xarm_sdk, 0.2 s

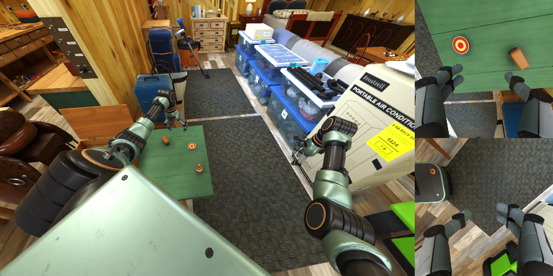R 637 -110 191, 4 15 -99, 100 1 4, 44, tips 0 -31 145, 12 30 147, -12 31 147. L 495 538 138, 4 -6 -100, -52 85 -7, 75, tips 0 47 145, 12 -45 147, -12 -46 147. Base. Camera 97 37 760, 54 37 -76, 57 -82 0
right.set_servo_cartesian([636.9, -109.8, 190.7, 177.8, -8.4, 91.0])
right.set_gripper_position(299)
right.move_thumb(0.0, -31.0, 145.4)
right.move_index(11.5, 30.2, 146.6)
right.move_middle(-11.5, 30.6, 146.9)
left.set_servo_cartesian([494.7, 537.9, 138.4, -176.1, 0.2, -148.5])
left.set_gripper_position(506)
left.move_thumb(0.0, 46.7, 145.1)
left.move_index(11.5, -45.4, 146.6)
left.move_middle(-11.5, -45.5, 146.6)
base.move(0.0, 0.0, 0.0)

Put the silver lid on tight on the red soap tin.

right.set_servo_cartesian([638.2, -103.6, 189.6, 177.7, -8.1, 91.1])
right.set_gripper_position(297)
right.move_thumb(0.0, -31.2, 145.5)
right.move_index(11.5, 30.1, 146.7)
right.move_middle(-11.5, 31.4, 146.7)
left.set_servo_cartesian([496.1, 542.1, 133.9, -175.7, -0.2, -148.6])
left.move_thumb(0.0, 47.3, 145.6)
left.move_index(11.5, -45.0, 147.0)
left.move_middle(-11.5, -45.9, 146.5)
base.move(10.6, -9.8, -1.6)
